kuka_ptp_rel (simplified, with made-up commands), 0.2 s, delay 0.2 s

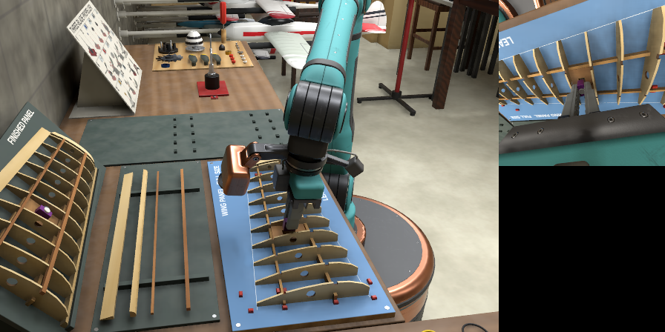R joints -65 0 106 -8 79 69, 330 496 43, 8 -14 -99, 4 99 -14, 11. Camera 536 1161 538, -16 -86 -49, -98 19 0

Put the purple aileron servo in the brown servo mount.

PTP_REL {A1 1.20, A2 -0.77, A3 0.82, A4 2.79, A5 -2.10, A6 -1.69}
GRIP(0.0)
